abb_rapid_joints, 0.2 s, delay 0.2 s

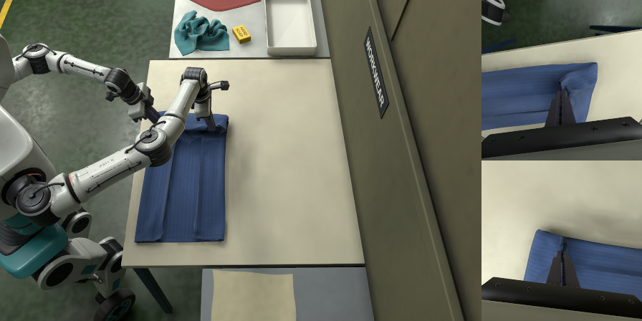R joints 93 20 -104 49 -88 80 76, 646 -234 79, 10 -10 -99, -74 -68 0, 5. L joints 78 7 -83 81 67 -72 27, 530 -98 80, 27 -30 -91, 74 67 0, 2. Torso joints 340. Base. Camera 45 -910 1310, 39 35 -85, 66 -75 0
T_ROB_R: MoveAbsJ [92.6,20.0,-103.6,48.6,-87.6,79.9,76.3], vmax, fine, tool0;
T_ROB_R: g_MoveTo 4.7;
T_ROB_L: MoveAbsJ [78.0,7.2,-82.9,81.2,67.2,-71.9,26.5], vmax, fine, tool0;
T_ROB_L: g_MoveTo 1.8;
Set_torso [339.6];
Set_base [0.0,0.0,0.0];

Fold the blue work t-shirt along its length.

T_ROB_R: MoveAbsJ [93.9,27.1,-104.3,59.7,-88.9,79.2,80.3], vmax, fine, tool0;
T_ROB_R: g_MoveTo 3.0;
T_ROB_L: MoveAbsJ [77.8,4.9,-83.5,83.4,65.4,-73.1,31.0], vmax, fine, tool0;
T_ROB_L: g_MoveTo 2.6;
Set_base [0.2,0.0,0.0];
